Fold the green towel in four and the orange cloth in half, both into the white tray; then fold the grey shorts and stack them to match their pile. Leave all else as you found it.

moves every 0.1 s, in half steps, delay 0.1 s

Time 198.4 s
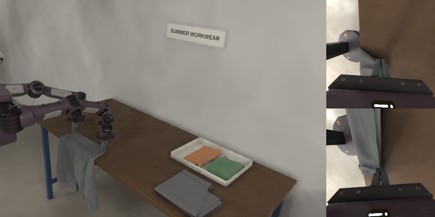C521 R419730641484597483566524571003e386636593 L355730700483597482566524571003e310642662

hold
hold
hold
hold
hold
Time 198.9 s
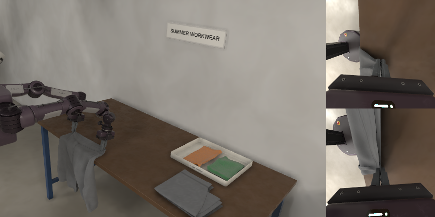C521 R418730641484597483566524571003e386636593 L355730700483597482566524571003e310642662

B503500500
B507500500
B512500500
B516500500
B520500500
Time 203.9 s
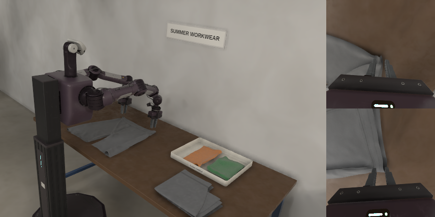C521 R497723728492599492568512573024e469628669 L433724787492599492568512573024e377633754

hold
R499498497 L495500496500500500500
hold
hold
hold
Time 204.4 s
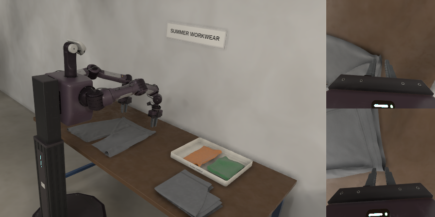C521 R498723728492599493568511573024e469628669 L434722787493599492568511573024e376632755

hold
L495500497
R496500498 L492502498
hold
hold
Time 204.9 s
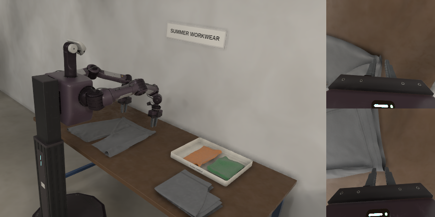C521 R497723728492599493568511573024e469628669 L433723787493599492568511573024e376632756

L495498496
hold
R497496497 L495496496
R497490497e494502508 L495490496e509496495
R495478496e494490508 L495478496e510484493
R495464496e496476509 L495466497e510474493
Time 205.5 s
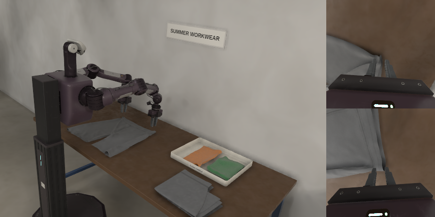C521 R498721728492599493568511573024e469627669 L433721787493599492568511572024e375631756

R497454497e493466510 L495456496e510466493
R497450497e493464510 L495450496e509464495
R497456497e493468510 L495454496e510468493
R497460497e493470510 L495460497e510470493
R497464497e493474510 L495464497e510474492
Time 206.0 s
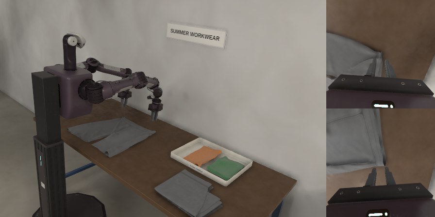C521 R498708728492599493568511573024e469615668 L433708787493599492568511572024e375618756

R497468497e493476510 L497468497e512476492
R495472496e493478510 L495472496e512478492
R495468496e493478510 L495468496e512476492
R495466496e493476510 L495466496e510476493
R497468497e493478510 L495468496e512478492
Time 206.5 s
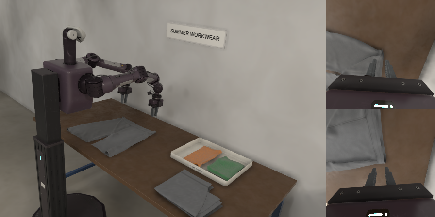C521 R497699728492599493568511573024e469606668 L433700787493599492568511573024e375609756

R497464497e492476512 L495466497e512474492
R497462497e492472512 L495462497e510470493
R497464497e492474512 L495464496e510474493
R495466496e493476510 L495466496e512476492
R495466496e493476510 L495466496e512476492
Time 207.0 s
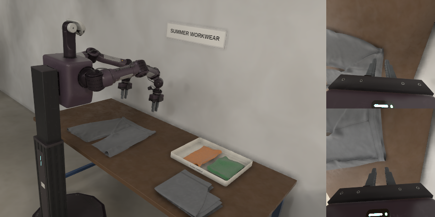C521 R497691728493599493568510573024e469598668 L433691787493599492568511573024e375601756

R498468495e492476512 L495466496e510476492
R498468495e492478512 L495470496e512476492
R497472497e494478513 L495472497e512478492
R495482496e494486513 L495482496e513486491
Le514502493
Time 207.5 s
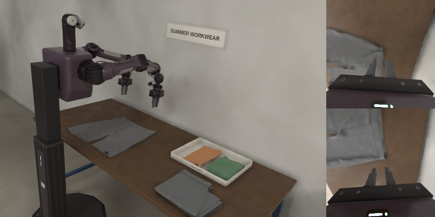C521 R497682728493599493568510573024e469588669 L433683787493599492568511573024e375592756

hold
L495498497
hold
hold
R483500483501494498503 L499502488503506499500
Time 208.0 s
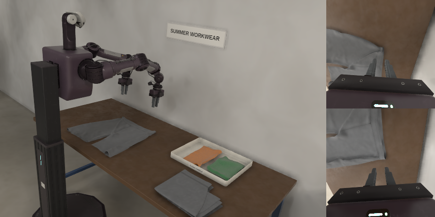C521 R497683728492599493568511573024e469588669 L433683787493599492568511573024e375592756

R469502472501486498510 L504506482503514497504
R456504462502480501500 L510510474503520497500
R443506456502474501517 L513512471504526495507
R434510452504470502500 L515516467504530495500
R430512452504468502511 L517518468504532495504
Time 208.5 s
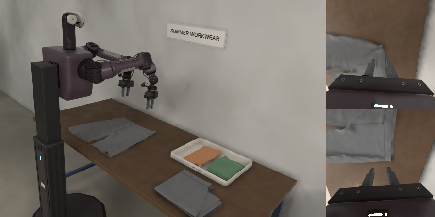C521 R485685719494600493551509586041e477584656 L437686781495600497582506557031e374591756

R428514451502466501500 L518520466504534495500
R427514453502466501507e509490476 L517520468505534494503
R426516455504468500500 L519520469505534494500
R426518455504468500506 L519520469504534495503
R428518456502466501500 L517522468506532496500
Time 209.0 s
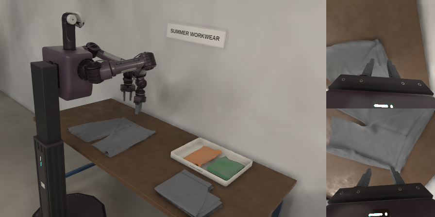C521 R465690706496600495521506598061e481582647 L443692773499600502596500528041e376592755

R427518457502466501507 L517522468507532494503
R426520459502468501500e500504504 L518522471505534494500
R426520459502468501506e498504510 L518522471504534495503
R424520460502466501500e494508517 L516520470504532495500
R424522460502466501507e494512522 L517520468506530496503
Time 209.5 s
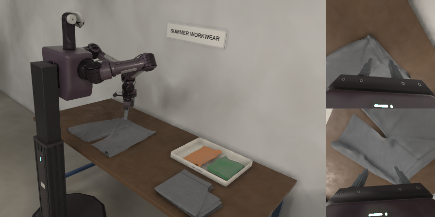C521 R445695695497600496489504599074e481583648 L449699764505600507600495496047e379594753

R417522460503468499500e489514533 L519518469507530499500
R412520461503468499506 L520518467507530499503e524516480
R409520462503468499500 L520516467507528499500e522522481
R409522462503470499506 L516516470507526499503e521516479
R409524464502468501500 L517516468507528499500
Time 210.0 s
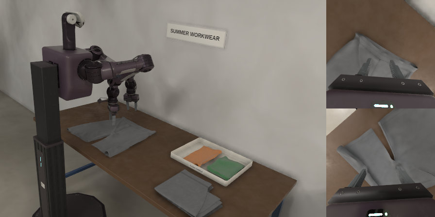C521 R424701685499600498462502593092e477587657 L454704756508599511596495471056e383596749

R411526468500468500505 L517518468506530501503
R419532469501468498500 L515522472506530501500
R427536473503466499500 L514526475507530499500e512530484
R441540479503466499500 L510532483507530499500e508540488
R460546486503468499500 L506538487507528499500e505542489
